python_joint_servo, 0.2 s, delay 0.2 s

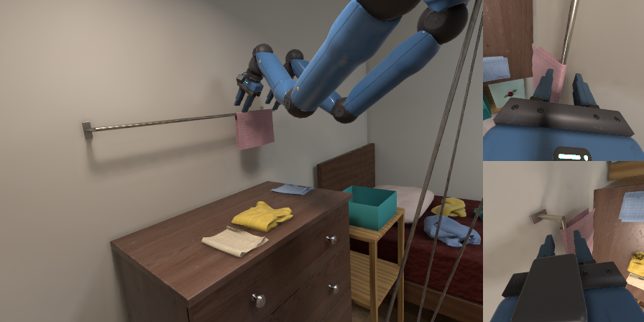R joints 5 47 96 3 -105 87, 728 -258 578, 62 1 -79, -79 0 -62, 40. L joints -28 55 77 -17 -98 -70, 729 -56 581, 61 0 -79, 79 -1 61, 40. Torso joints 843. Base. Camera -78 763 558, 70 -69 -18, -71 -70 -10
right.servo_j([0.086, 0.816, 1.672, 0.060, -1.826, 1.520])
right.gripper.move(0.040)
left.servo_j([-0.489, 0.967, 1.342, -0.297, -1.702, -1.220])
left.gripper.move(0.040)
torso.move(0.843)
base.move(0.000, 0.000, 0.000)

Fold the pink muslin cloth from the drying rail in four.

right.servo_j([0.078, 0.823, 1.653, 0.045, -1.826, 1.525])
left.servo_j([-0.482, 0.965, 1.336, -0.286, -1.697, -1.219])
